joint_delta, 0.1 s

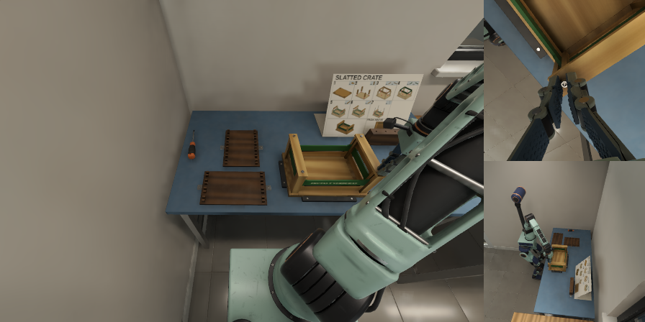R joints 51 27 4 102 -2 51 -115, 359 -360 166, 0 0 -100, 94 -35 0, 9. Torso joints 368. Base. Head 0 53. Camera -6 135 688, 61 0 -79, 0 -100 0

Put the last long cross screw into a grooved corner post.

R452499438503536498750491 B500500500
